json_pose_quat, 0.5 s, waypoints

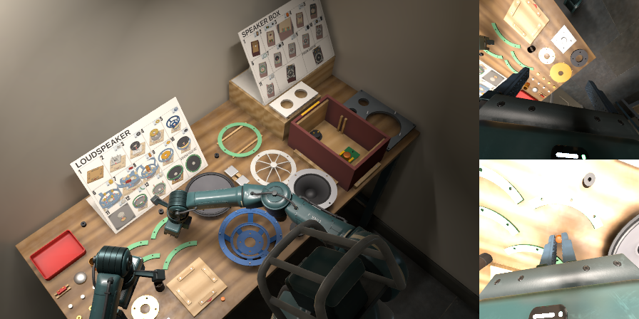R 610 14 31, 15 9 -99, 50 -87 0, 12. L 409 270 313, 1 0 -100, -54 84 0, 110. Base. Camera -63 347 1430, 43 -40 -81, -69 -73 0
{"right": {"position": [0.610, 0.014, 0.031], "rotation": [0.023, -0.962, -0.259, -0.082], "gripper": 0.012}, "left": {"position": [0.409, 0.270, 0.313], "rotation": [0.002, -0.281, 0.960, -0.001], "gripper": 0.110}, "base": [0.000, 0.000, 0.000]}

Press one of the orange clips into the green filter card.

{"right": {"position": [0.611, 0.013, 0.050], "gripper": 0.000}}
